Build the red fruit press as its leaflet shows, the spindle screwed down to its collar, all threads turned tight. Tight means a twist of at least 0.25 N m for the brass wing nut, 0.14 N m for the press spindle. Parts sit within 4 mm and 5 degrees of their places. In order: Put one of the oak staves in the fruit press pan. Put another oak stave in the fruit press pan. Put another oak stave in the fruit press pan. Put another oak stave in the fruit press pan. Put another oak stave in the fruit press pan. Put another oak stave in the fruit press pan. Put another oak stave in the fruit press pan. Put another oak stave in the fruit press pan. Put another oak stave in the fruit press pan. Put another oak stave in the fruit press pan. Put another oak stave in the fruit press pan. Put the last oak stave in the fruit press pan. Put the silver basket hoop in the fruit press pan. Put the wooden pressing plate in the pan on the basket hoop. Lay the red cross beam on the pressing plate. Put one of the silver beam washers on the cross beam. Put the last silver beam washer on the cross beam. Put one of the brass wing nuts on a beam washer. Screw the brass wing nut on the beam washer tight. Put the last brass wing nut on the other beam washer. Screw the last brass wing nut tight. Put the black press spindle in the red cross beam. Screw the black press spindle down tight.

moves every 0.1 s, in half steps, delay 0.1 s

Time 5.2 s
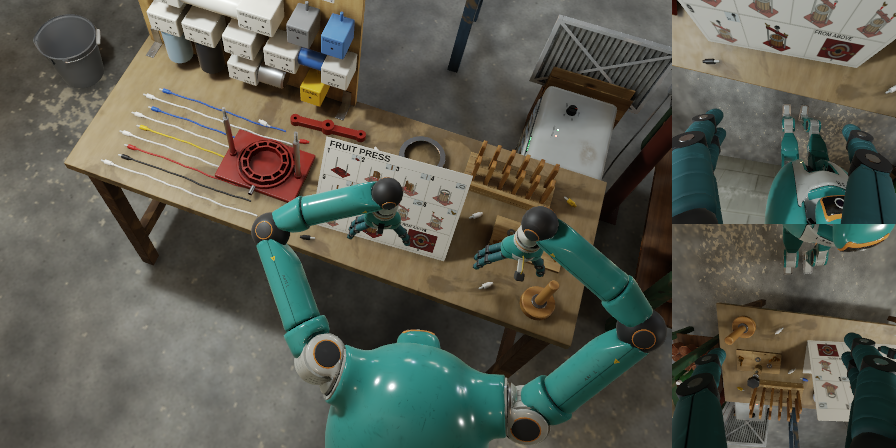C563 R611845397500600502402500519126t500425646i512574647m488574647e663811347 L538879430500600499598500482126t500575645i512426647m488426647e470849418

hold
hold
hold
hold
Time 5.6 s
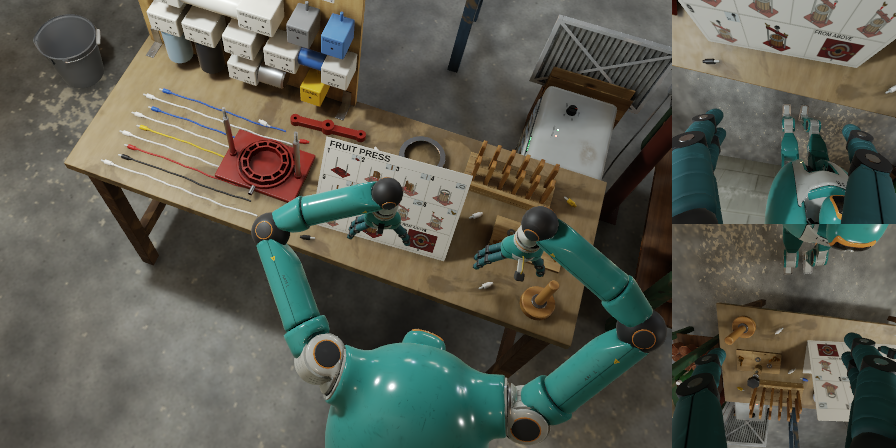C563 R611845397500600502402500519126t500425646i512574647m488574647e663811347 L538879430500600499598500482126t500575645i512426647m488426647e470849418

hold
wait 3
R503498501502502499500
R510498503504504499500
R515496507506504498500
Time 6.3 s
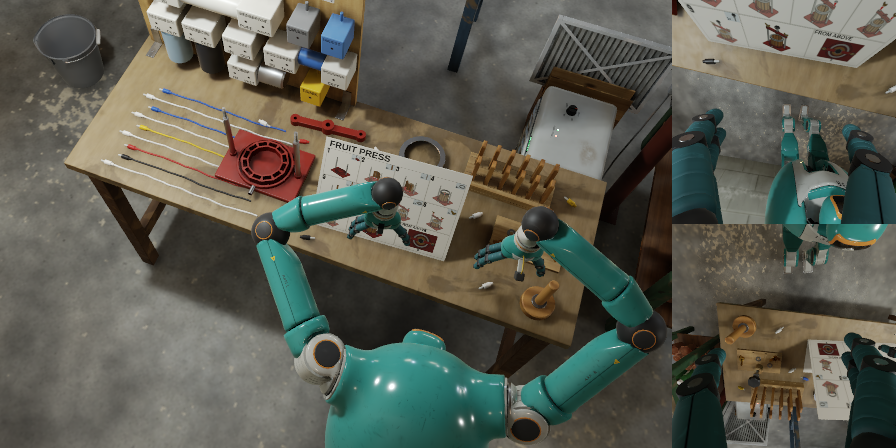C563 R612845397501600503402500521126t500425646i512574647m488574647e664811347 L538879430500600499598500482126t500575645i512426647m488426647e470849418

R521496509506506498500e504496483
R525494510507508497500e505494479
R531492510509510497500e508494476
R537490512511510496500e509494473
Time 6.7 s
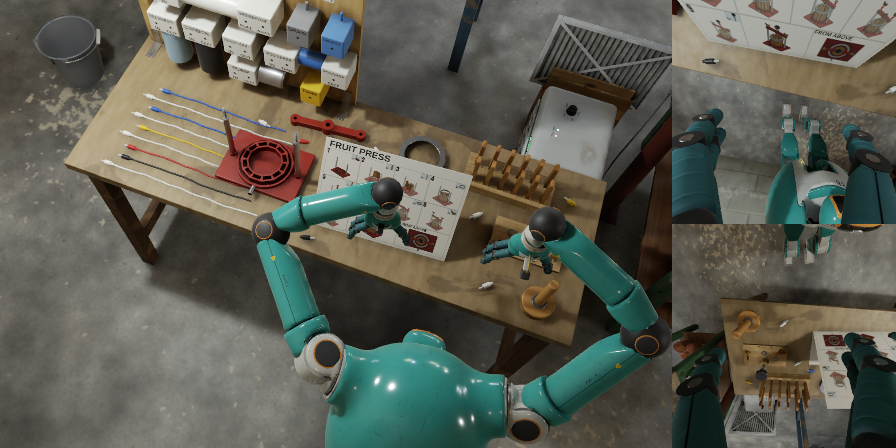C563 R618844399503600509404501526126t500425646i512574647m488574647e665810343 L538879430500600499598500482126t500575645i512426647m488426647e470849418

R544488514514512497500e510496469
R550488513514514497500e511498466
R556486513516514496500e512498463
R564484510516516496500e515498460
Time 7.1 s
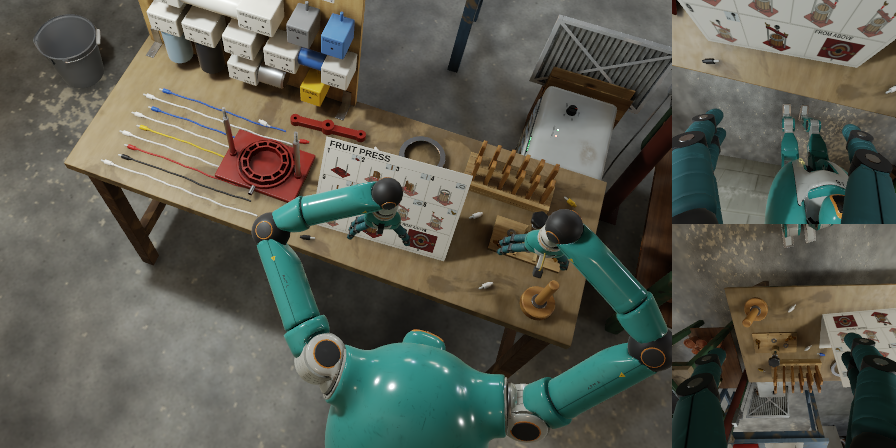C563 R627841402506598517406500535126t500425646i512574647m488574647e667810338 L538879430500600499598500482126t500575645i512426647m488426647e470849419

R570486510516516496500e517502460
R574486509516516496500e517506460
R579488507516518496500e519510459
R581488506518518497500e521512458
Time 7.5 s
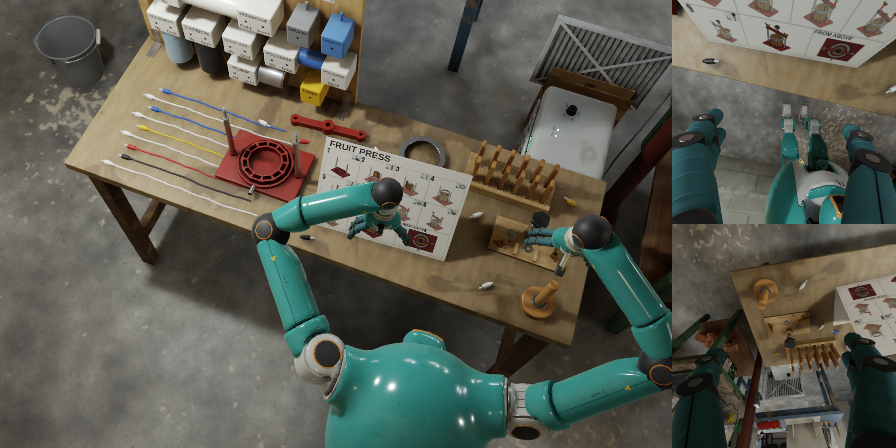C563 R643838404511595528411497546126t500425646i512574647m488574647e671810329 L538879430500600499598500482126t500575645i512426647m488426647e470849418

R584492503516516498500e523516457
R587498499516516498500e524520461
R590502501515516499500e526526462
R588506501515514501500e526528467
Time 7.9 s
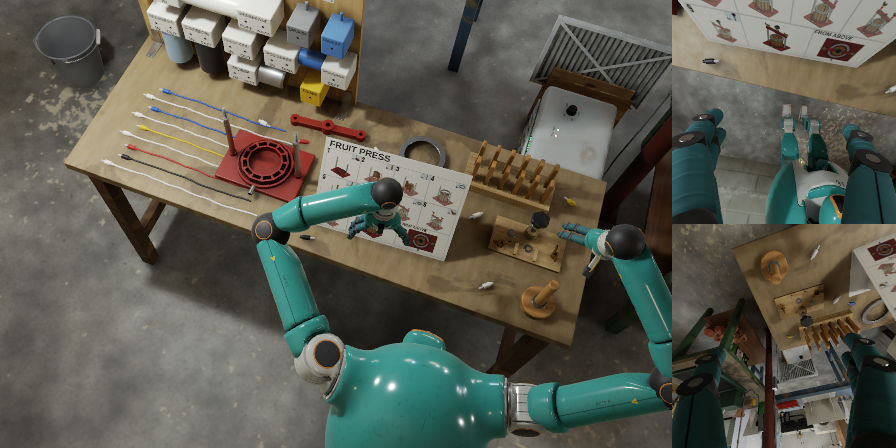C563 R662837405516591538418491556126t500425646i512574647m488574647e676814320 L538879430500600499598500482126t500575645i512426647m488426647e470849418

R585514500513512501500e527532469
R583522499511512500500e527534475
R578528503511510500500e527538481
R571534508509508501500e525538486
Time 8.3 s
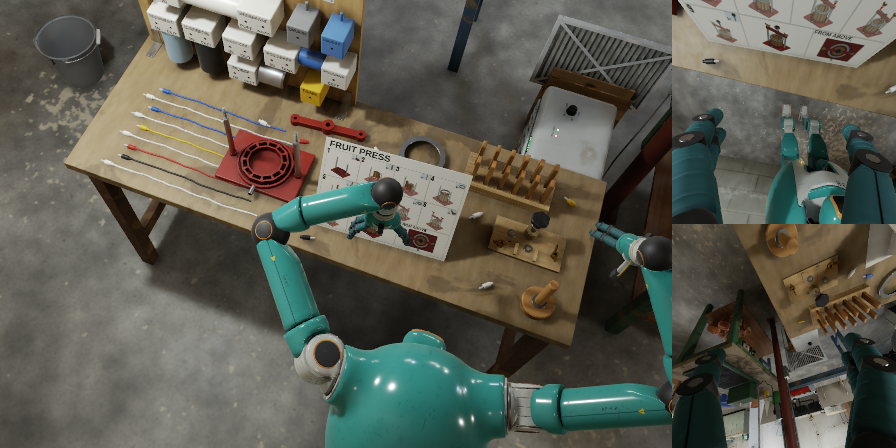C563 R682840405518588545424484562126t500425646i512574647m488574647e682821313 L538879430500600499598500482126t500575645i512426647m488426647e470849418

R564540512507506502500e525540493
R556542518507502502500e523538500
R548546520504500500500e523538504
R540550526504498499500e521538511
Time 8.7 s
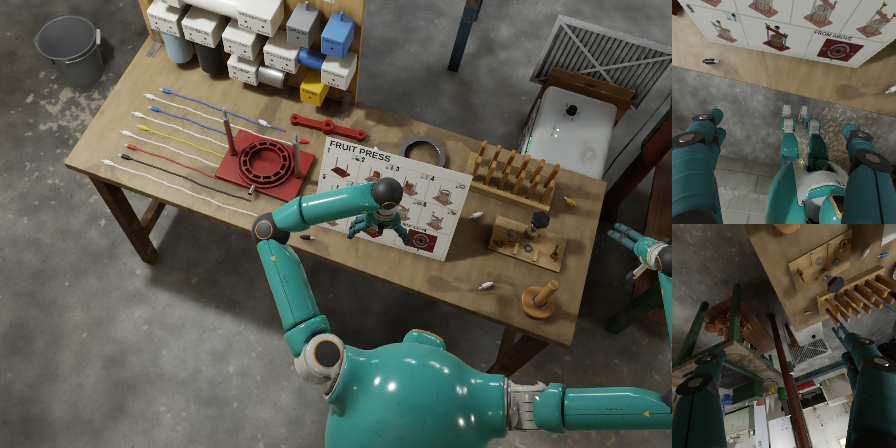C563 R695849408518585549426479564126t500425646i512574647m488574647e688830312 L538879430500600499598500482126t500575645i512426647m488426647e470849418

R529550532504498499500e518534515
R520552535502496499500e517532522
R513548536501494497500e515528522
R506548538500490496500e512526527
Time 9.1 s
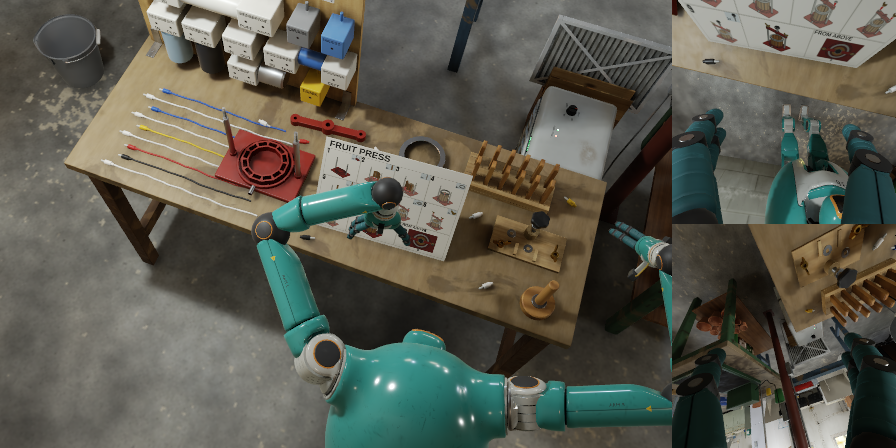C563 R702862416517584551423479561126t500425646i512574647m488574647e693839317 L538879430500600499598500482126t500575645i512426647m488426647e470849418

R499544543500488494500e509522531
R493540543500490494500e507518531
R490536542499490492500e505512530
R487532539501488491500e502506529
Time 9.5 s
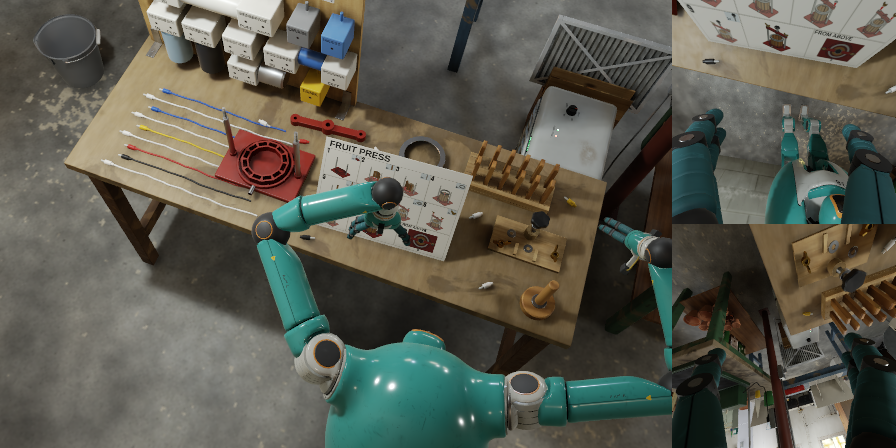C563 R701870426517584552418483554126t500425646i512574647m488574647e694843324 L538879430500600499598500482126t500575645i512426647m488426647e470849418

R482530539501488491500e502508527
R482526537499488492500e500508530
R481522535498488490500e498500529
R482516532500488489500e497498527
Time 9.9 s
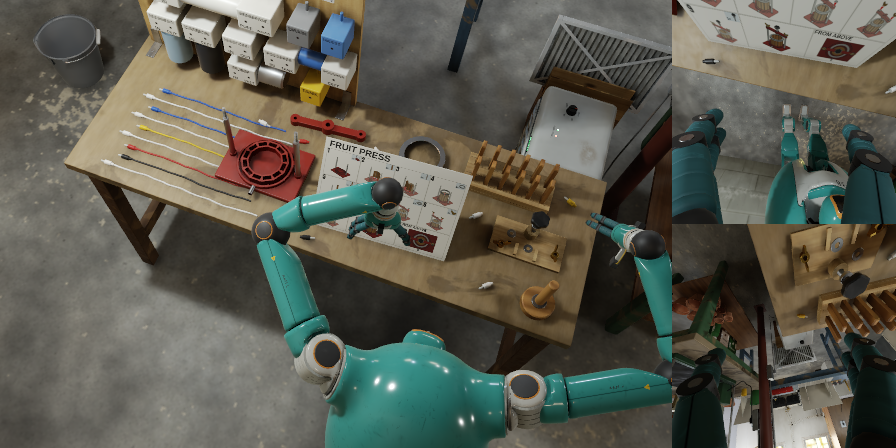C563 R697876433518583553413489547126t500425646i512574647m488574647e694844329 L538879430500600499598500482126t500575645i512426647m488426647e470849418

R481512529501488491500e498500522
R483514523499490492500e498502522
R485508523499492492500e495494521
R488506519499494492500e496494517
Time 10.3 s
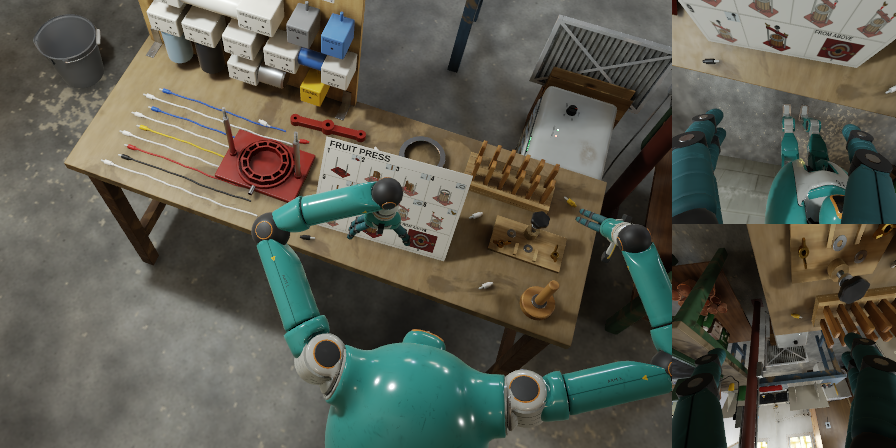C563 R694879439519582554408495540126t500425646i512574647m488574647e694844335 L538879430500600499598500482126t500575645i512426647m488426647e470849418

R489504515500494494500e496494512
R491506510500494496500
R495500508501496497500
R498504505499498498500
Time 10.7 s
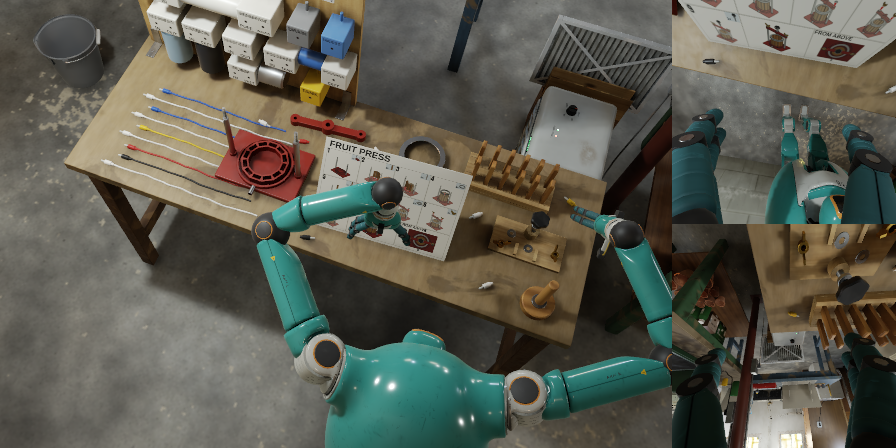C563 R691880442521581555407499536126t500425646i512574647m488574647e693843337 L538879430500600499598500482126t500575645i512426647m488426647e470849418

R499502503
hold
hold
R497500503t500501500i500499500m500499500 L496500500500498500500
R489502523t500509500i500491500m500491500 L475496501500494500500e470482483
